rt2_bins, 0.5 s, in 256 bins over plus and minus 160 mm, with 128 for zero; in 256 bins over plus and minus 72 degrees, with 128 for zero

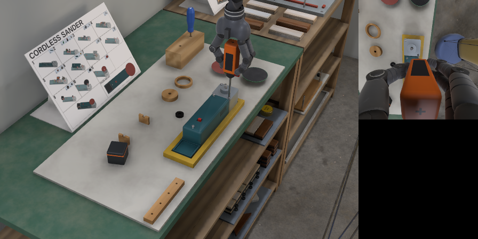R 552 -270 217, -1 0 -100, -95 32 1, 35, tips 0 -28 176, 15 29 177, -15 30 177. Base. Camera 438 1167 1158, 15 -76 -63, -98 -19 0

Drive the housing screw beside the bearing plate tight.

0 129 128 134 128 128 133 221 128 128 128 128 128 128 128 128 128 128 128 128
